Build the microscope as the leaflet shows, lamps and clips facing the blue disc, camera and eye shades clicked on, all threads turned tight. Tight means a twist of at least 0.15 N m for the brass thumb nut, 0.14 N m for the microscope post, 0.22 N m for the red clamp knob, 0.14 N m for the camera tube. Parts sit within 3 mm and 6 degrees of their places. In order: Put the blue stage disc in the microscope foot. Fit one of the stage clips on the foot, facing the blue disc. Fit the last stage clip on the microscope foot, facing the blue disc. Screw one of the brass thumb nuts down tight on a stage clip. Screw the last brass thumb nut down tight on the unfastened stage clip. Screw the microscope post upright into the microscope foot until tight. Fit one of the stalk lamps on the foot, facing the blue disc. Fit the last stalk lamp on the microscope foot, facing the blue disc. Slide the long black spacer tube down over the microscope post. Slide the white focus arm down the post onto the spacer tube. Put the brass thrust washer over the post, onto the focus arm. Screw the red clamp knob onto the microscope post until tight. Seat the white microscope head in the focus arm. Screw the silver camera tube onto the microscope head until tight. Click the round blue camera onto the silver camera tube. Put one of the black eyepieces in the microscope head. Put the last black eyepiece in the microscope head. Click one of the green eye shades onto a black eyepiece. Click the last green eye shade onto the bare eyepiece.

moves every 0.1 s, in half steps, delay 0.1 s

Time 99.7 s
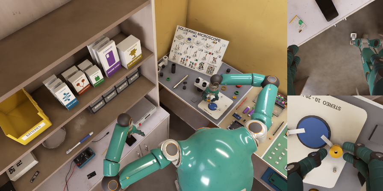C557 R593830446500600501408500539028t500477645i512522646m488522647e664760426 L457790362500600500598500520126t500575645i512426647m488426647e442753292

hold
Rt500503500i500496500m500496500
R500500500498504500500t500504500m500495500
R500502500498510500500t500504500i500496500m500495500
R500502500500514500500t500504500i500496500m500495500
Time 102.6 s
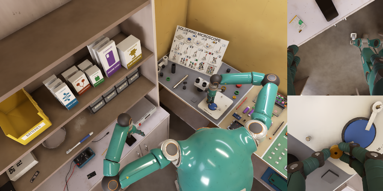C557 R593830446500600500486500401013t500484644i512514646m488515646e663756426 L457790362500600500598500520126t500575645i512426647m488426647e442754292

R500498498498616498500e496488500
R500498500498616498500
R500498500498616498500
R500498500498610500500
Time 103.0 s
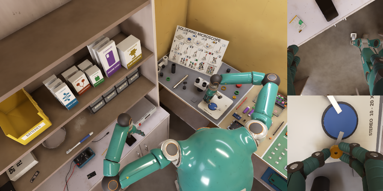C557 R593830446500600500415500447013t500484644i512514646m488515646e662755425 L457790362500600500598500520126t500575645i512426647m488426647e442753292

R500498500500570500500
Rt500524489i500483493m500479491
Rt500521490i500485494m500481492
R500498502500500500500t500518492i500488495m500484493
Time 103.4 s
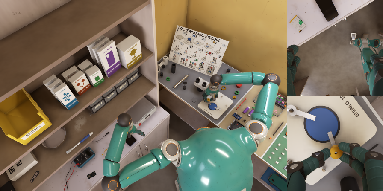C557 R593830446500600500400500497014t500484644i512514646m488515646e663755425 L457790362500600500598500520126t500575645i512426647m488426647e442753292

Rt500514494i500490496m500488495
R500498500500498500500t500505499i500496499m500496499
R500498500500496500500t500499500i500500499m500501500
R500500500500492500500t500498500i500501500m500502500
R500500500500486500500t500497499i500502499m500503499
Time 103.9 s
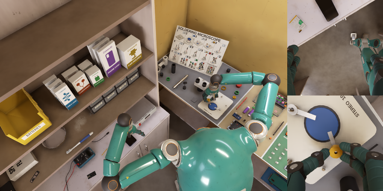C557 R593830446499600500400499495018t500482645i512516646m488516647e663755425 L457790362500600500598500520126t500575645i512426647m488426647e442753292

R500500500500476500500t500497500i500503500m500504500
R500500500500462500500t500497500i500503500
R500500500500430500500t500499500m500502500e500498500
R500500502502400502500t500499500i500503500m500503500
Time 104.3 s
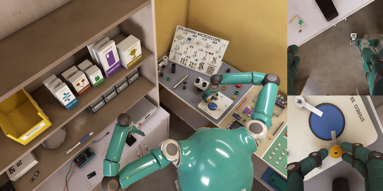C557 R593830446500600500404500471024t500478645i512519646m488520647e663755425 L457790362500600500598500520126t500575645i512426647m488426647e442753292

R500498502502388502500
R500500500502384500500t500499500e502502500
R498500500502384500500
R498500500502384502500
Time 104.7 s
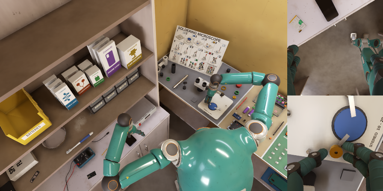C557 R593830446500600500457500410027t500478645i512522646m488522647e663756425 L457790362500600500598500520126t500575645i512426647m488426647e442753292

R500498500502384502500
R500498500502384502500e500500500
R498500500502382500500
R498500500502384500500t500499501
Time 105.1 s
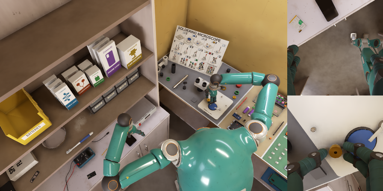C557 R593830446499600500542500409028t500477645i512522646m488522647e663757426 L457790362500600500598500520126t500575645i512426647m488426647e442753292

R500500498502384502500
R500500498502384502500e504502498
R500500500502384502500
R500500500502382502500
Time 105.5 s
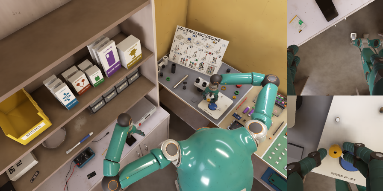C557 R593830446500600500596500473029t500476646i512522646m488522647e663758426 L457790362500600500598500520126t500575645i512426647m488426647e442753292

R500500498502384502500e500500500
R500500498502386500500
R500498500502384500500
R500500500502384502500
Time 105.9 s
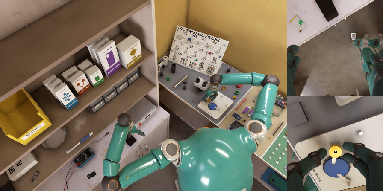C557 R593830446500600500583500556029t500476646i512522646m488522647e663758426 L457790362500600500598500520126t500575645i512426647m488426647e442754292

R502500500502384502500e502500498
R502500498502384502500
R500500500502384502500
R502502500502384500500
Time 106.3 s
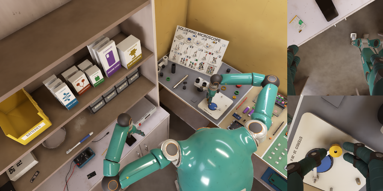C557 R593830445499600500511500599029t500476646i512522646m488522647e664759425 L457790362500600500598500520126t500575645i512426647m488426647e442753292

R502500500502384500500e500498500
R500498500502384502500
R500498502502384502500
R502502500502392502500
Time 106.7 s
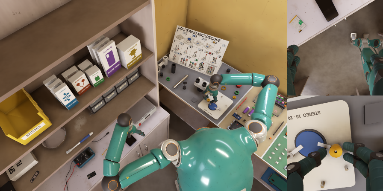C557 R593829446500600500431500572029t500476646i512522646m488522647e664759425 L457790362500600500598500520126t500575645i512426647m488426647e442753292

R500500500502432500500
R500500500500474500500
hold
hold
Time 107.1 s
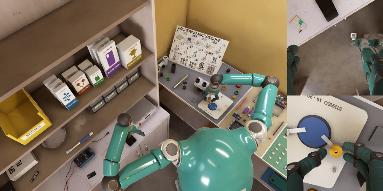C557 R593830446499600500408500538029t500476646i512522646m488522647e664761425 L457790362500600500598500520126t500575645i512426647m488426647e442753292

R500502500500504498500t500505500i500497501m500495500
R500502500500506498500t500506500i500496501
R500502500500508500500t500506500i500496500m500495500e498492500
R500500500500514500500t500506500i500494500m500495500
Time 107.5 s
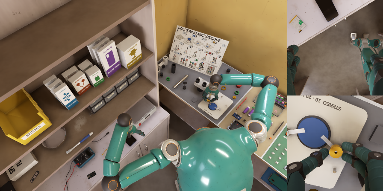C557 R593830446500600500409500541021t500481646i512519647m488519647e664761426 L457790362500600500598500520126t500575645i512426647m488426647e442753292

R500500500500524500500t500501500i500494500m500495500
R500500500500538500500t500502499i500499499m500499499
R500500500500568500500t500513495i500492497m500492497
R500500500498598498500t500523489i500485493m500484493
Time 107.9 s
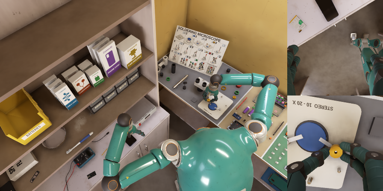C557 R593830446500600500421500561018t500482646i512517647m488517647e664760426 L457790362500600500598500520126t500575645i512426647m488426647e442753292

R498500500498614498500t500529484i500479490m500478490
R498500502500616498500e500492500
R498498502500616500500i500479491
R500498502500616500500
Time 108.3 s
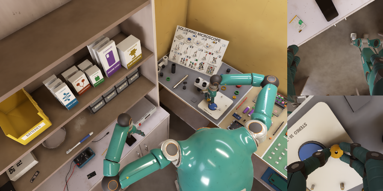C557 R593830445500600500492500600014t500484645i512516646m488515646e663760426 L457790362500600500598500520126t500575645i512426647m488426647e442753292

R500498502498616500500
R500498502498618498500e500494500
R500498504498618498500
R502498504498616498500
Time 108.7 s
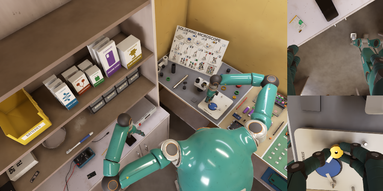C557 R592830445500600500571500571014t500484645i512516646m488515646e663759426 L457790362500600500598500520126t500575645i512426647m488426647e442753292

R502498502500618498500e498492500
R502498502500618498500
R502498502498616500500
R504498502498616500500
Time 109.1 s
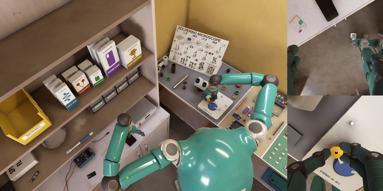C557 R592830446500600500600500491014t500484645i512516646m488515646e663758426 L457790362500600500598500520126t500575645i512426647m488426647e442753292

R504498502498616498500e502490498
R504500500498618498500
R504498500498618498500
R504498500498616498500
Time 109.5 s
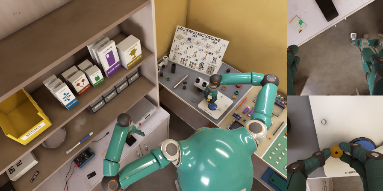C557 R592830446500600500558500418014t500485645i512515646m488515646e663757426 L457790362500600500598500520126t500575645i512426647m488426647e442754292

R504498498498616498500e502494498
R504498498500618498500
R502498498498616498500
R502498496498618500500e500490498
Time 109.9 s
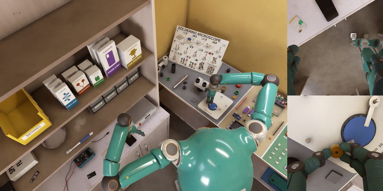C557 R593830446500600500476501403013t500485645i512515646m488515646e663757426 L457790362500600500598500520126t500575645i512426647m488426647e442754292

R502498496498618500500
R500498496498612498500
R500500500500500500500
Rt500526486i500484492m500476489
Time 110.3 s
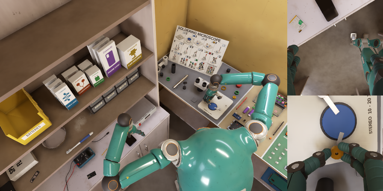C557 R594830446501600500416500446012t500485645i512512645m488517646e663756426 L458790362500600500598500520126t500575645i512426647m488426647e442754292

hold
hold
hold
R500500500500500500500
hold
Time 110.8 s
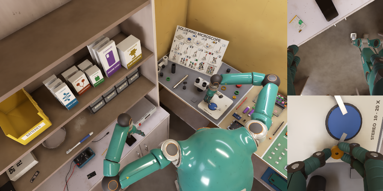C557 R594830446500600500428500430013t500485645i512514646m488517646e663756425 L457790362500600500598500520126t500575645i512426647m488426647e442754292

hold
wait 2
R498500502500496500500t500515494i500490496m500486495
R496500502500492500500t500501500i500499500m500498500
R496500502500488500500t500499500i500501500m500501500
